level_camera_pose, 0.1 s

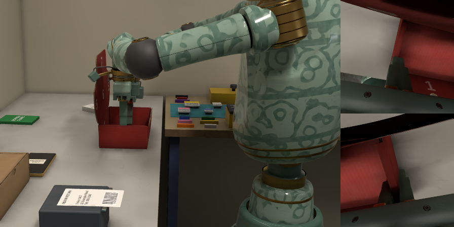R -126 433 1593, -1 100 0, 1 0 100, 9. L -126 378 1377, 0 100 0, 1 0 100, 0. Base. Camera 1260, 1 25 97, 100 -2 0
R468608648499600500501500600009 L468594594500600500501500600000 B500500500

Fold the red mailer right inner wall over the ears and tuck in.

R468608649500600500501500600000 L468596594500600500500500600000
